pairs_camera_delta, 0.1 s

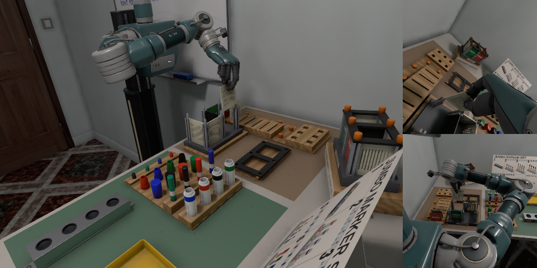R 92 -162 904, 5 93 37, 72 22 -66, 0, tips 16 40 124, 24 54 126, 6 53 125, -10 43 57, -22 41 51. Base. Camera 490, -8 -88 -46

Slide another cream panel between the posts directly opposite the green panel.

position x=+1 y=-1 z=+1 rotation rx=-1.6 ry=-1.5 rz=+1.0 thumb thumb_x=+0 thumb_y=+8 thumb_z=-3 index index_x=-1 index_y=-5 index_z=-1 middle middle_x=-1 middle_y=-4 middle_z=-2 ring ring_x=+0 ring_y=+0 ring_z=+0 little little_x=+1 little_y=+0 little_z=+0
